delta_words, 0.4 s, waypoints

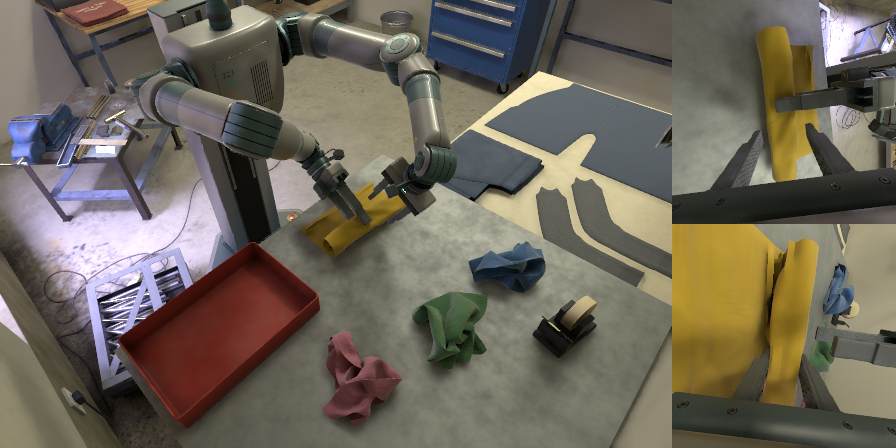R 26 846 787, 58 53 -62, 36 -85 -38, 43. L 82 793 790, -36 85 38, -58 -53 62, 69. Base. Camera 887, -4 73 68, 100 5 0

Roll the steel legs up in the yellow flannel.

R up 1 tipaway 1 close 10 L left 14 down 28 away 15 B500500501
